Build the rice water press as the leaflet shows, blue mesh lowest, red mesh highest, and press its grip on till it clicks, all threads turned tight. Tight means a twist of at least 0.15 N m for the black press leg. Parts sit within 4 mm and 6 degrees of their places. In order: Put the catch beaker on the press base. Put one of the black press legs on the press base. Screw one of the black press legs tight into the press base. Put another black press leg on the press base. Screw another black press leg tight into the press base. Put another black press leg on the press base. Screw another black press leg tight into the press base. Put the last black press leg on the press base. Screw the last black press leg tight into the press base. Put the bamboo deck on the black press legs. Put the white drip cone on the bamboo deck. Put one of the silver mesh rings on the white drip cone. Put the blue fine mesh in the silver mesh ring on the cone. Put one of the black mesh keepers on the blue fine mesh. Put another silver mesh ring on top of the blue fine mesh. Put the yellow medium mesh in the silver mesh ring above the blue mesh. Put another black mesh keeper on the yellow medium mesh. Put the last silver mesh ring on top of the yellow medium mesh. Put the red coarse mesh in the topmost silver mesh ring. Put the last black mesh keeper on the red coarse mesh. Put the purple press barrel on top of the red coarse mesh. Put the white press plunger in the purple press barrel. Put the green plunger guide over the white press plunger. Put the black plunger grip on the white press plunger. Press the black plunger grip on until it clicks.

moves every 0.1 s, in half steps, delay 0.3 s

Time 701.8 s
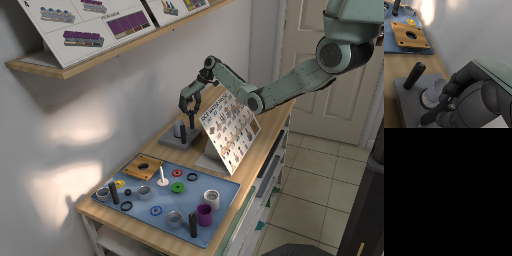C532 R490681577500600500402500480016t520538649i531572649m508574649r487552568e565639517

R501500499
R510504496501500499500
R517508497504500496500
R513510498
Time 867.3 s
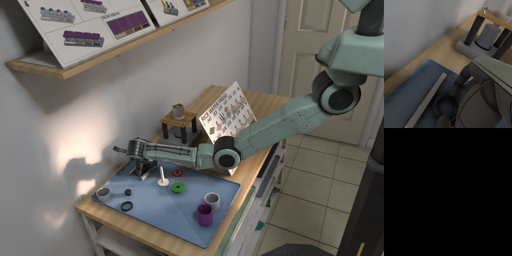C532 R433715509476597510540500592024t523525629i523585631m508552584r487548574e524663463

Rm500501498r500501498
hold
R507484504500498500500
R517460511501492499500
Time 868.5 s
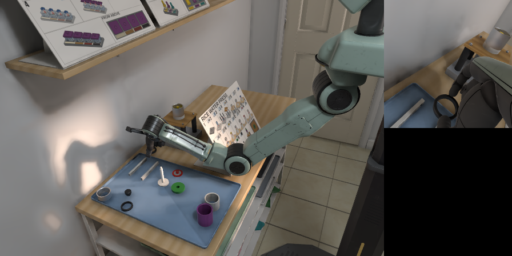C532 R446694518474596507519498598024t522525629i523585631m508553578r487550569e535674467

R556428560500472500500
R552430564500474500500
R546434573500476500500
R542442583499476499500
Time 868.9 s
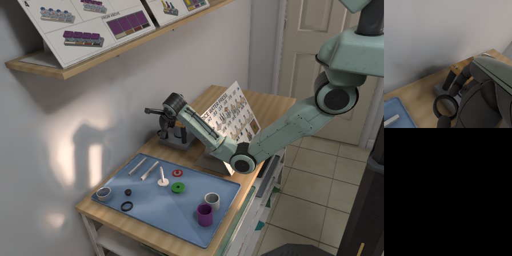C532 R459678529474596503497496600024t522525629i523585631m508553578r487550569e542679474

R537454594499478499500
R531470600497480500500
R525488603496482499500
R520500592496484499500
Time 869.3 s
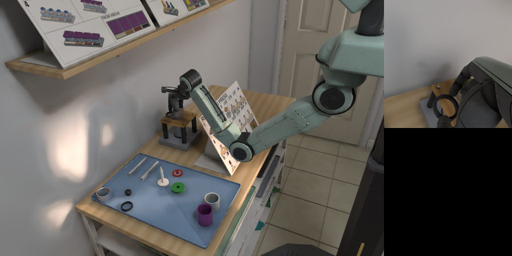C532 R469664546474597497478497598024t522525629i523585631m508553578r487550569e544675488

R512512571497488500500
R506514545499494501500
R502508518i501494497r500501500
R499502501501500501500
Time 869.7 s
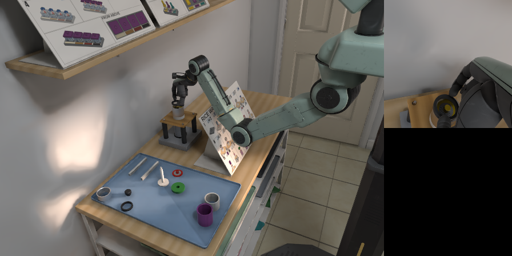C532 R474662567476597491465500594024t522525629i523585631m508553578r487550569e548669504

hold
hold
R499514496504500501500
R497526492506500503500
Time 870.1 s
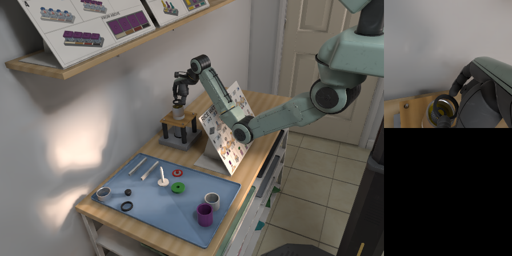C532 R475663571476596490463500593025t522525630i523585630m508553578r487551569e550668507

R497526492
R500516497501500501500
R500508500
hold
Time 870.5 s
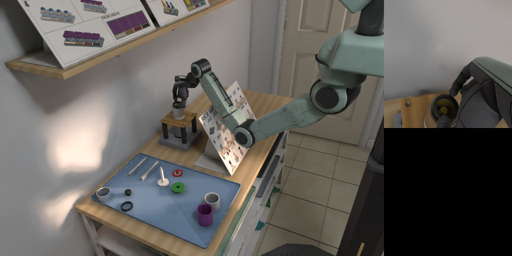C532 R474667570475596492463497593025t522525630i523585630m508553578r487551569e551671505

R500502500
hold
hold
R500500500
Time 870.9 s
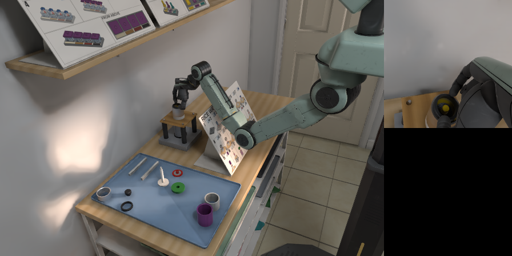C532 R474668570474596493463497593025t522525630i523585630m508553578r487551569e552672504

Rt499502499i500497499
R500498500t500500499i500499500
Rt500499500i500501500
R500498500
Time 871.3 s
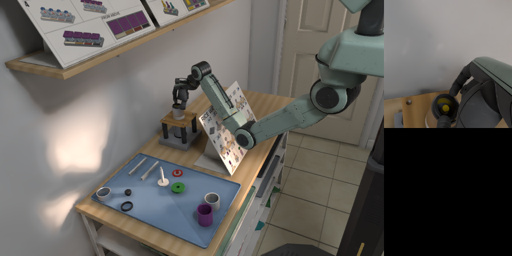C532 R474668570474596493463497593025t522525630i523585630m508553578r487551569e552672504

R500498500t500498501i500502500
R500496500t500499500i500503500m500499505r500498504
R500492500i499502500m500500507r500499506
R500488500t500500499m500500507r500499507
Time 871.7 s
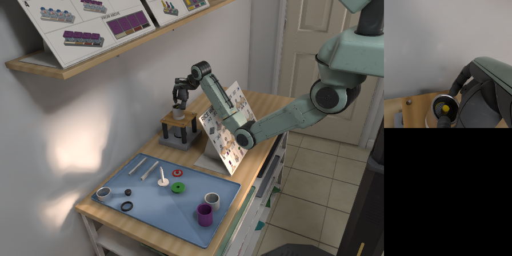C532 R474668570474596493463497593026t522524629i523586630m508553578r487551569e552672504

R500480500m500500506r500499506
R500468500m500500504
R500464500m500500503
R500468500r500500501
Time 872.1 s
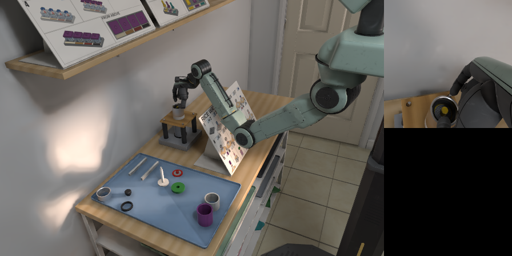C532 R474666570474596493463497593028t522524629i522588630m508553585r487550576e551671504

R500478500
R500490500
hold
hold
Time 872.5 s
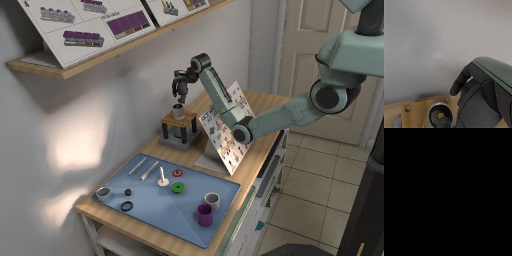C532 R474659570474596493463497593028t522524629i522588630m508552589r487549579e549668506

hold
Rt500500501i500502502m500500501
Rt500495510i500509512m499501514
Rt500482518i501523519m498513538
Rt502470517i506530515m499546555
Rt499472509i508524506m501563545
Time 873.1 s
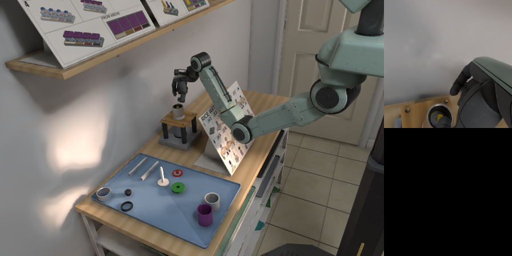C532 R474659570474596493463497593028t522523629i522589631m508552589r487549579e548667507

Rt498483501i507512500m502552520
Rt497493499i504504500m502532503
Rt498496499i502501500m501515499
hold
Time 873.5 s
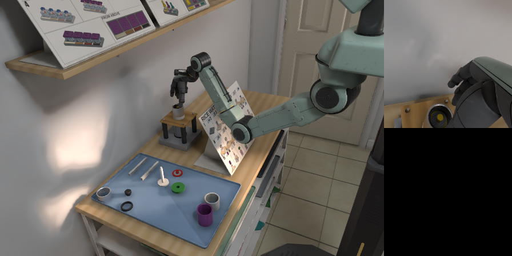C532 R474659570474596493463497593092t523495649i527621650m506592647r487549579e548667507

hold
R491496475500498500500t500503501i500494501m500495500
R481492445501496501500t500507501i500490501m500492500
R471496421503496500500t500510501i500489500m500489500
